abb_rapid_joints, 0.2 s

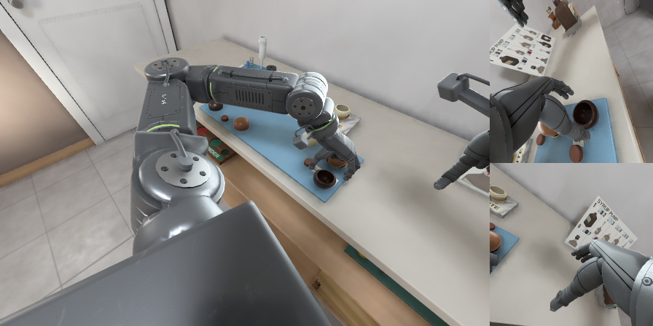R joints 138 5 -112 100 -83 67 -88, 468 74 206, 0 0 -100, 100 0 0, 81, tips 13 -10 103, 18 89 104, 3 90 105, -11 90 102, -24 88 86. L joints 67 82 -64 133 86 -57 5, 409 229 67, 1 0 -100, -69 72 -1, 70, tips 13 2 105, 20 -80 105, 5 -81 106, -8 -34 55, -18 -33 50. Torso joints 579. Base. Camera 89 70 445, 30 56 -77, 88 -47 0
T_ROB_R: MoveAbsJ [137.5,5.1,-112.5,100.3,-82.8,67.2,-88.4], vmax, fine, tool0;
T_ROB_R: g_MoveTo 80.6;
T_ROB_R: Set_thumb [12.5,-10.4,103.3];
T_ROB_R: Set_index [17.8,89.0,104.3];
T_ROB_R: Set_middle [3.3,89.6,105.3];
T_ROB_R: Set_ring [-10.6,89.9,102.2];
T_ROB_R: Set_little [-23.7,87.8,85.8];
T_ROB_L: MoveAbsJ [66.7,81.9,-64.3,132.9,85.9,-56.8,4.7], vmax, fine, tool0;
T_ROB_L: g_MoveTo 70.1;
T_ROB_L: Set_thumb [12.6,2.3,104.7];
T_ROB_L: Set_index [20.3,-80.1,105.4];
T_ROB_L: Set_middle [5.0,-80.7,105.5];
T_ROB_L: Set_ring [-8.2,-33.5,55.2];
T_ROB_L: Set_little [-17.8,-33.0,50.3];
Set_torso [579.4];
Set_base [0.0,0.0,0.0];

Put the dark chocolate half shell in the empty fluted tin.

T_ROB_L: MoveAbsJ [66.1,81.8,-64.7,132.9,85.9,-56.0,4.1], vmax, fine, tool0;
T_ROB_L: Set_thumb [12.7,2.4,104.7];
T_ROB_L: Set_index [20.3,-80.3,105.4];
T_ROB_L: Set_middle [5.0,-80.9,105.5];
T_ROB_L: Set_ring [-8.2,-33.8,54.8];
T_ROB_L: Set_little [-17.6,-33.0,50.4];
Set_base [-0.1,0.0,0.0];
